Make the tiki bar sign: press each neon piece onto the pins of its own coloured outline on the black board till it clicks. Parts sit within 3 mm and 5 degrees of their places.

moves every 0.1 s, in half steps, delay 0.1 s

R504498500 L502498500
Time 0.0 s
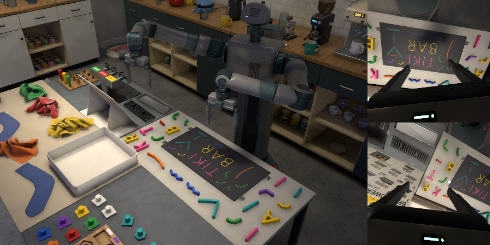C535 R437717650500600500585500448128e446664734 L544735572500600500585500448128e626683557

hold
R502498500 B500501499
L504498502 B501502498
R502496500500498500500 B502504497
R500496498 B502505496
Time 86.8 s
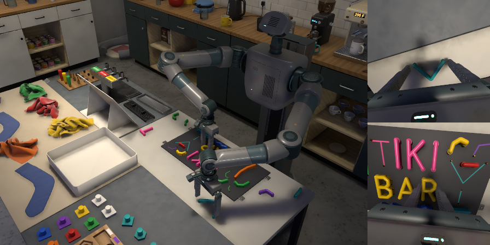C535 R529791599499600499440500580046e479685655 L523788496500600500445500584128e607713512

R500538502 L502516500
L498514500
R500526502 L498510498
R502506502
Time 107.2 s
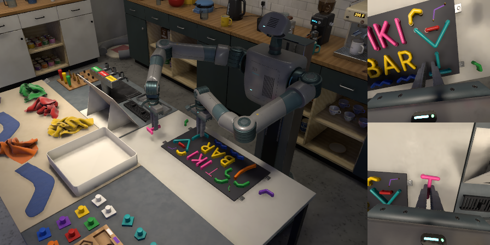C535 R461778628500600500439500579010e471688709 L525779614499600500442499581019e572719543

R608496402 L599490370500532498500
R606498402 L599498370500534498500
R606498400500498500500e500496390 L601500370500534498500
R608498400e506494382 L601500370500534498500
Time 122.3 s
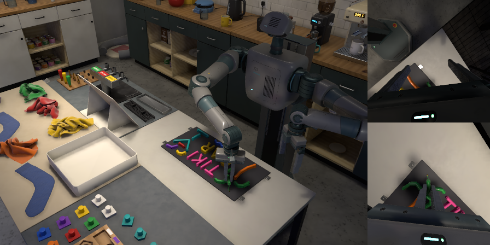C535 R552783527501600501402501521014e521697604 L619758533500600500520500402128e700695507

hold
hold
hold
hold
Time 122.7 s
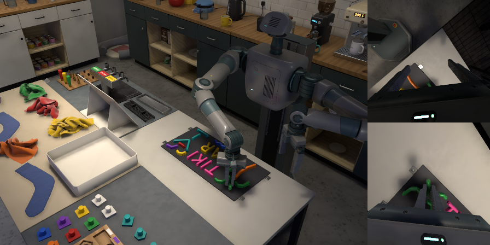C535 R552785525500600500402500521014e522698603 L619758533500600500520500402128e700695507

hold
hold
R500498504
R498498506 L498498506
L496498506
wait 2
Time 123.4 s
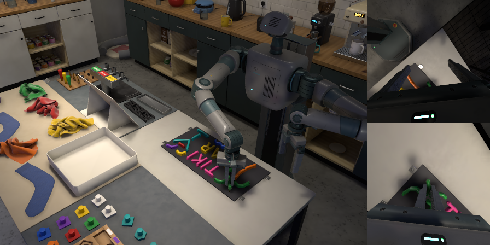C535 R552785526500600500402500521014e522698604 L619758533500600500520500402128e699695507

hold
R500508504
R502518504502498500500
R500524504
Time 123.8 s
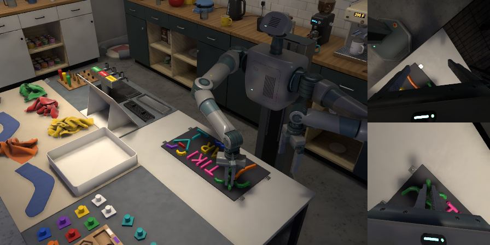C535 R552786526500600500402500521014e522699604 L619758533500600500520500402128e699695507

R500524502
R500528502500500502500
R502536502
R500538504500500504500
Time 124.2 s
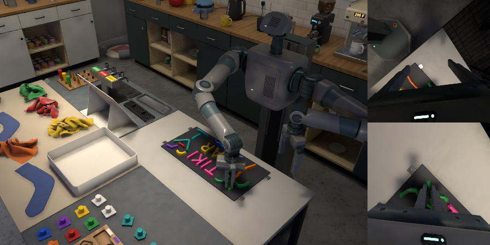C535 R552790526500600501402500521014e523702603 L619758533500600500520500402128e699695507

R500544504500500504500
R500548504
R500544504
R500526504
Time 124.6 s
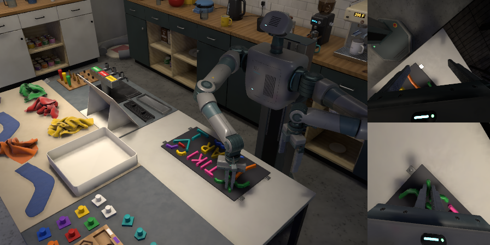C535 R552790526498600500402498521014e524702602 L619758534500600500520500402128e699695507

R500508504
R500504504
hold
R500502504
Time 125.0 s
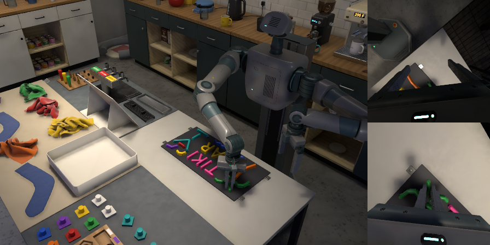C535 R552791526498600501402498521014e524702603 L619758533500600500520500402128e699695507

hold
hold
hold
R500502504502500500510
R500500504502500500507
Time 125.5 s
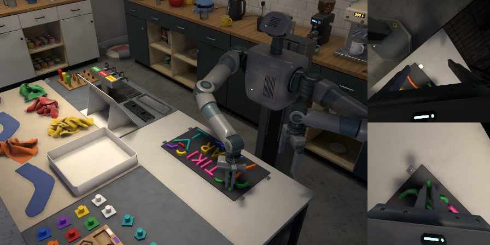C535 R552791526498600501402498521014e524702603 L619758533500600500520500402128e699695507

hold
R500492502
R500476502
R500454504
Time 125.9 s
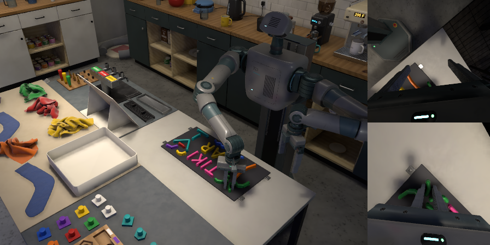C535 R552791526498600502402498521024e524701603 L619758533500600500520500402128e699695507

R500424510
R498398518
R493376540
R487370568500500500540
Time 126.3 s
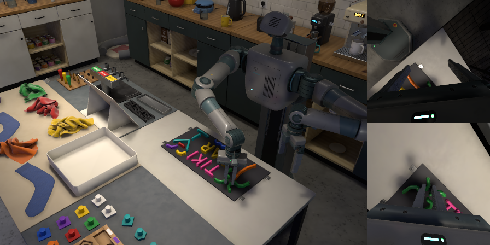C535 R552778527498600501402498521021e520691605 L619758533500600500520500402128e699695507

R480384602500500500540
R475412631500500498540
R471448653500500498540e402444600
R469476663502500498540
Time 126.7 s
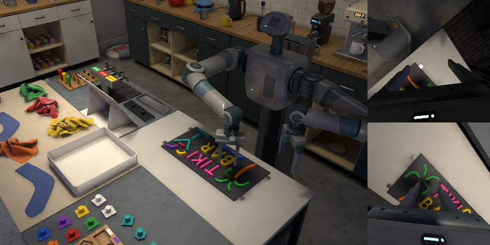C535 R548759544498600500402498521079e504677619 L619758533500600500520500402128e699695507

R469492667502500498533
R469498669
R469500669
R469502671
